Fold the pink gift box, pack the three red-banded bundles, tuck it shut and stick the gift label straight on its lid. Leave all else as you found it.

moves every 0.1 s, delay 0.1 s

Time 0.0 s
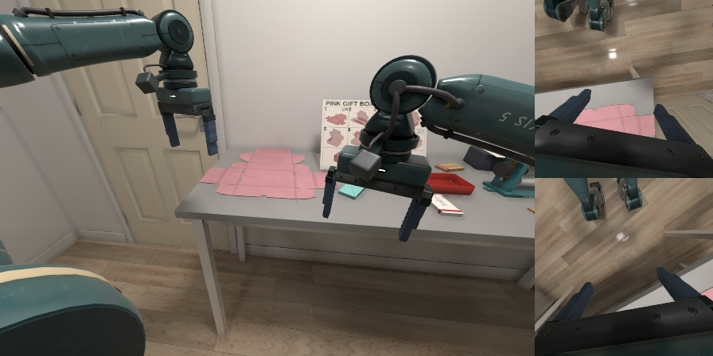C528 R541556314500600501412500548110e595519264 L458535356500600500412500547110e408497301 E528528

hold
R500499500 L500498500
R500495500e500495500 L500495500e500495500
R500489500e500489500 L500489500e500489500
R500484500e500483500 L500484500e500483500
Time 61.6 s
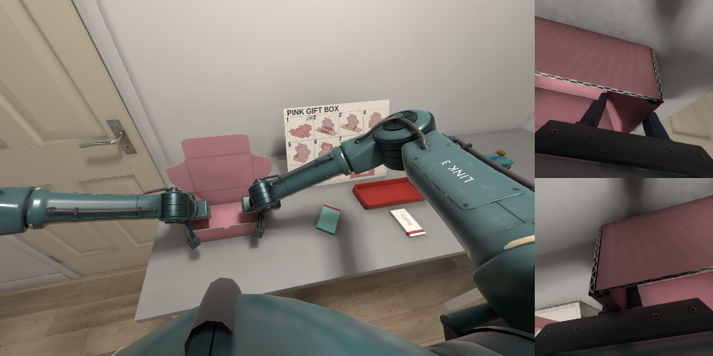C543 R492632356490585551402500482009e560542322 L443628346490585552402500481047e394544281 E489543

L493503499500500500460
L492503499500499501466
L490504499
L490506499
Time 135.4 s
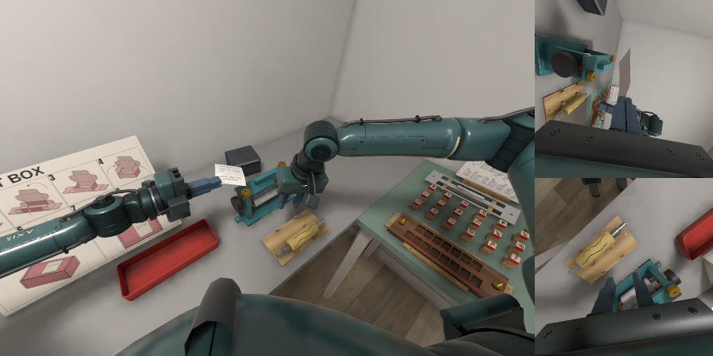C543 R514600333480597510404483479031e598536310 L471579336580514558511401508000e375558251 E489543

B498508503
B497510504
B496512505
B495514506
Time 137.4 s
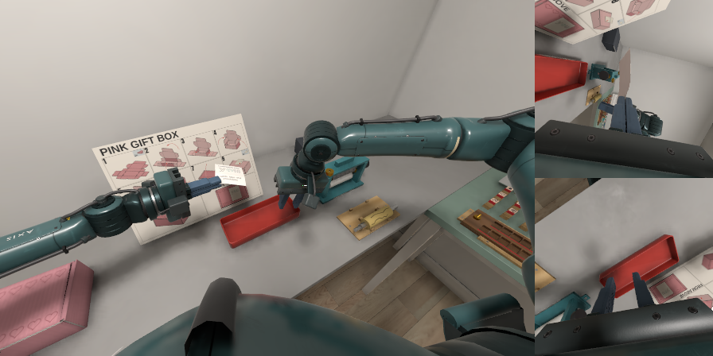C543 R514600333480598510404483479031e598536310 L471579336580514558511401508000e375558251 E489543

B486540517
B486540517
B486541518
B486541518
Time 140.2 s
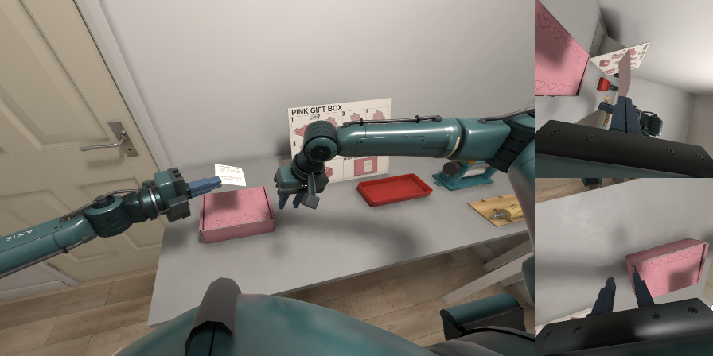C543 R514600333480598511404483479031e598536310 L471579336580514558511401508000e375558251 E489543

hold
hold
hold
R484497517499500501500 L500524500
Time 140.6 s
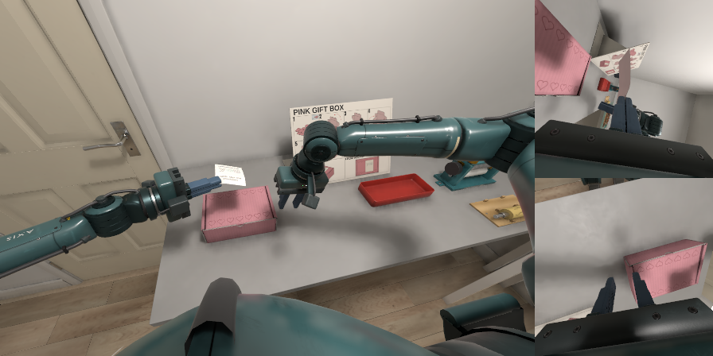C543 R513600334480598510404483479031e598536310 L471579336580514558511401508000e375558251 E489543

R466493534498500502500 L499548500
R457492542498500503500 L498560500
R459492541498500503500 L499555500500501500500
R460492541498499503500e456499515 L500534499
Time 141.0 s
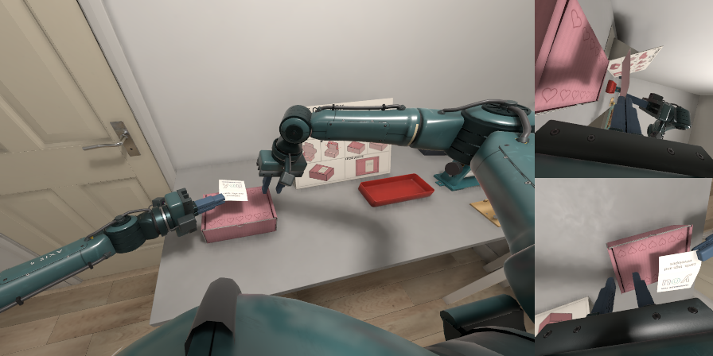C543 R496597351477597506405478479031e582537318 L470603336581514557511401508000e381575247 E489543

R462492538499499503500 L500512500500500500500
R475495525500500502500
hold
hold
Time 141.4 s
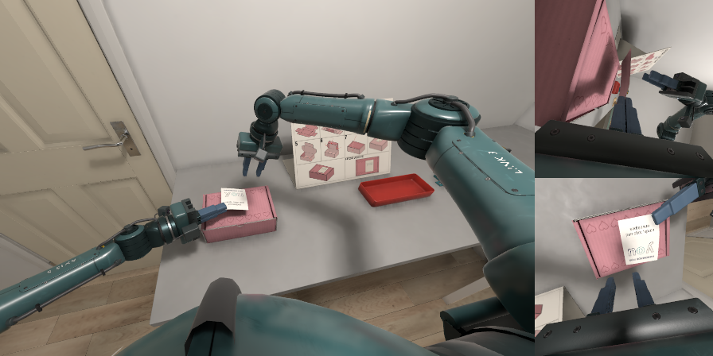C543 R488596359475597505405476479031e569537321 L470604336581514557511401508000e383577246 E489543

R501499500
R498501500 L500501500
R489509498501500495500 L500509501500498500500
R481518496501501489500 L501516502500496500500
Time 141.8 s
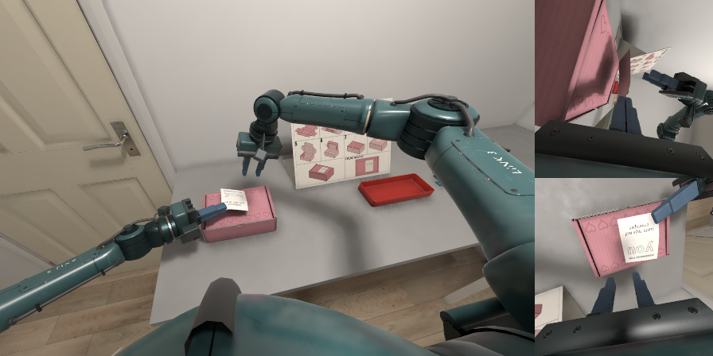C543 R486597359477597506405479479031e566537322 L470606336580514558511401508000e383578246 E489543

R475522495501501486500 L500518501500496500500
R476522495502501487500 L499515499
R482523496502500490500 L499509499
R488524497501500493500
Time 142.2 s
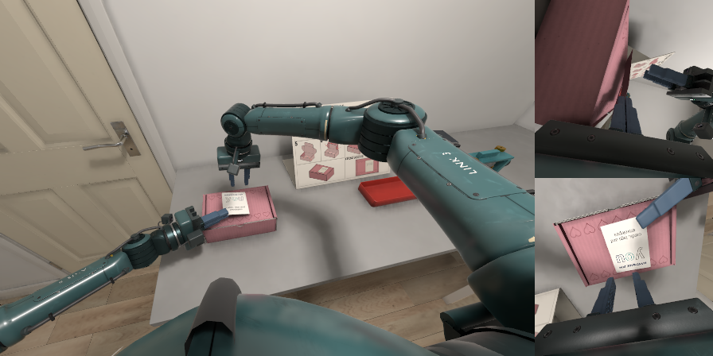C543 R477606357495600508402497480031e548539322 L470612336578514561511401509000e386583244 E489543

R494524499
R498523500e494509498
R500520500
R500516500
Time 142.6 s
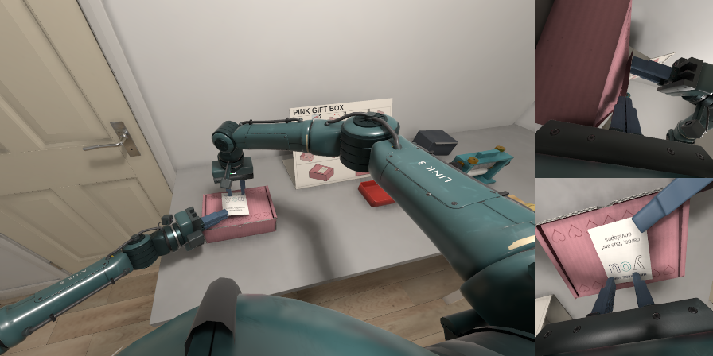C543 R475617356498600508402500480031e543544321 L470612336578514561511401509000e386583244 E489543

R500509500
hold
hold
R500506501 L501499500500501499512
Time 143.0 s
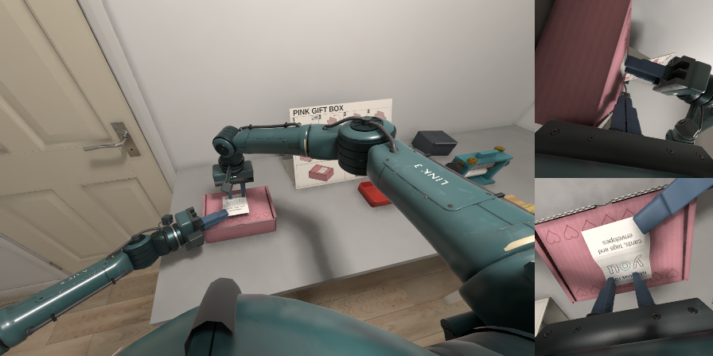C543 R475618356498600508402500480031e543545321 L470612336578514561511401509000e386583244 E489543

L501498500
R500507500500500500500 L500499500500500500500
L499499501
L498499500
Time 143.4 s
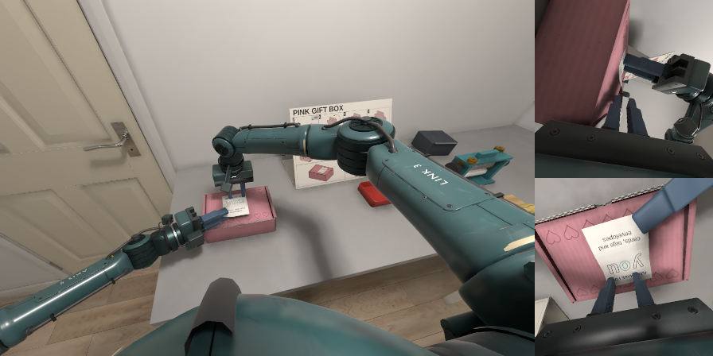C543 R475618356499600509402500480031e543545321 L470611336578514561511401508012e386583244 E489543

L496498498
L490497493
L483495488
L476490482
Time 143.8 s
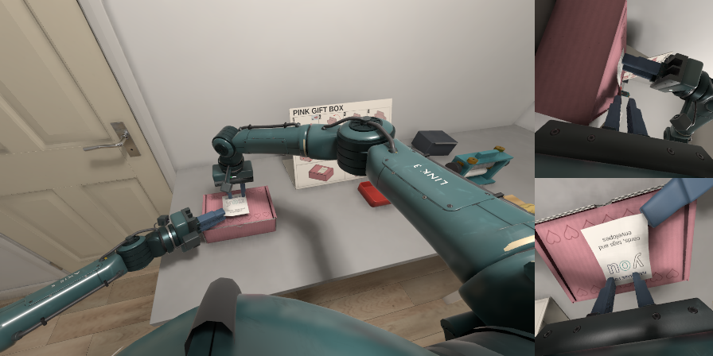C543 R475618356499600509402500480031e543545321 L466610333578514561511401508012e383581240 E489543

R500505500 L471483476
R501497498 L470479468
R502490494 L470477463
R503490485 L470475460500500499500
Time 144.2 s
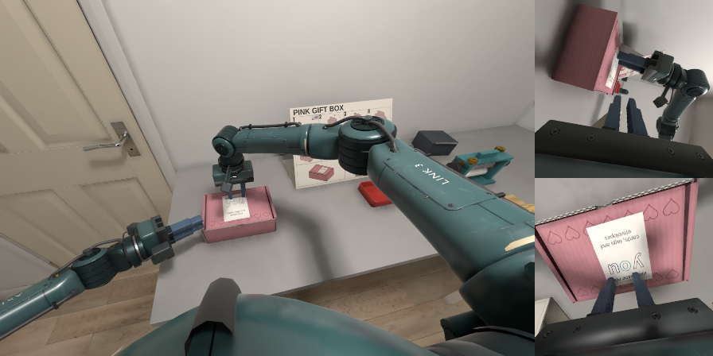C543 R476616355498600508402500480031e544543321 L454601319578514561511401509012e374570225 E489543

R505497478 L472477461
R504508482 L484486476
R502515491
R500512497e498503500 L500500501
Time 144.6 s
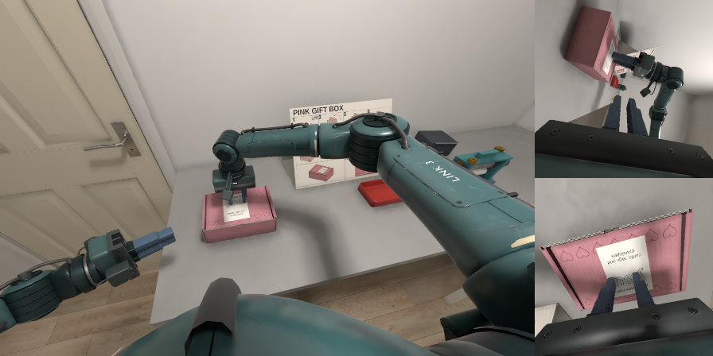C543 R477618348498600509402500480031e548544322 L446595309578514561511401509012e370559214 E489543

R500506499
hold
hold
hold
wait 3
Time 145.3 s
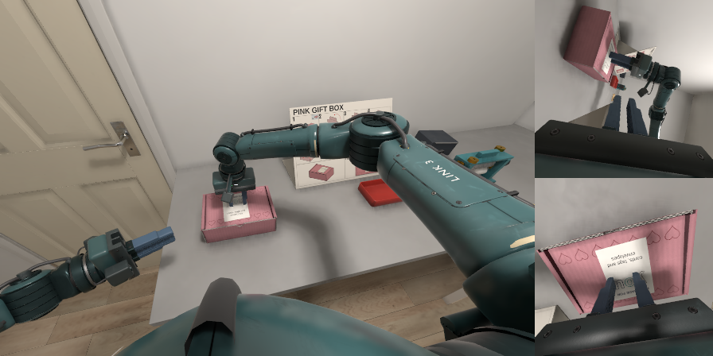C543 R477617348498600509402500480031e548543322 L446595309578514561511401508012e370559214 E489543

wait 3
R500504499
R500497497
R501489493
R503489485
R505497479
R504509483
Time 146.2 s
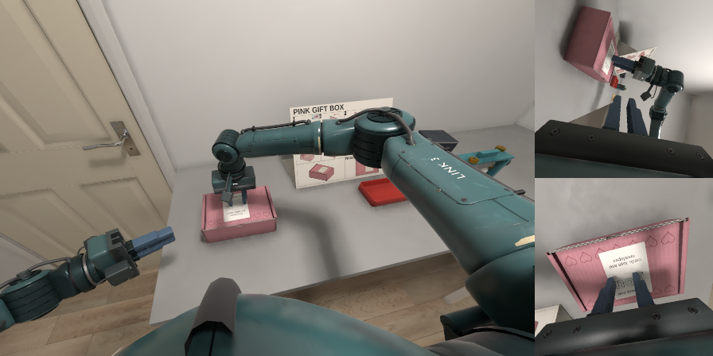C543 R478614344498600509402500480031e551541322 L446595309578514561511401509012e370559214 E489543

R502515491
R501512496
R500505499
hold
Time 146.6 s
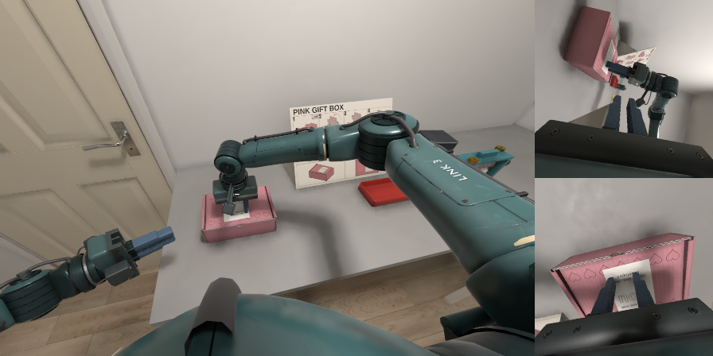C543 R478617340498600509402500480031e552543322 L446595309578514561511401508012e370559215 E489543

hold
hold
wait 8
R500484499499500500519e500488501 L500500500500500500528
R503466499
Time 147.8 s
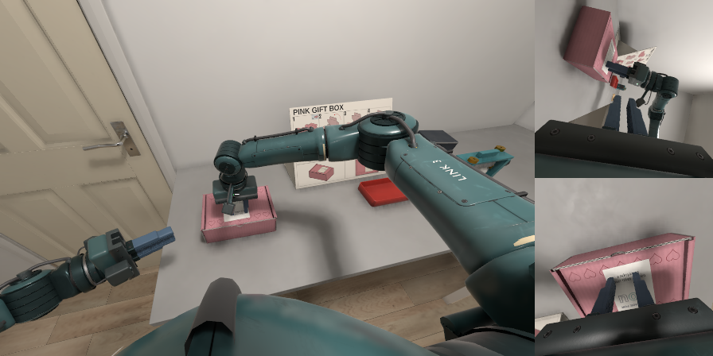C543 R479616340499600508402500480031e552541322 L446595309578514561511401509016e370559214 E489543

R518463504501500501500 L500500500
R536476506502500500500 L500500500
R545483509502500500500
R546484509502500501500e544489494
